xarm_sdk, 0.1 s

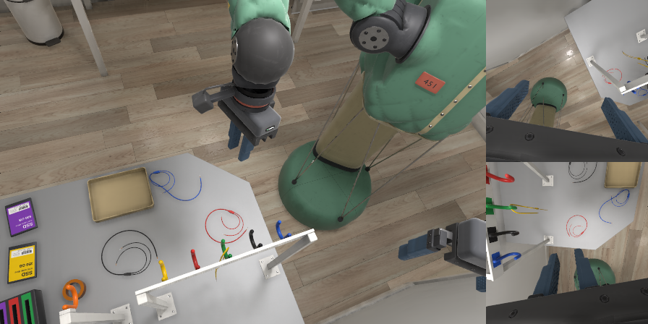R 629 -455 456, 22 4 -98, -55 -82 -15, 24. L 734 -98 543, 0 0 -100, 0 -100 0, 110. Camera 919 -408 977, -46 -5 -89, -35 93 13
right.set_servo_cartesian([628.5, -454.6, 456.3, -171.1, -9.0, -35.5])
right.set_gripper_position(185)
left.set_servo_cartesian([734.5, -98.5, 543.1, -180.0, 0.0, 0.1])
left.set_gripper_position(850)

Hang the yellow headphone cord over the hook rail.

right.set_servo_cartesian([675.1, -444.4, 429.1, -167.8, -10.6, -43.1])
left.set_servo_cartesian([734.2, -98.6, 543.2, -180.1, 0.0, 0.1])
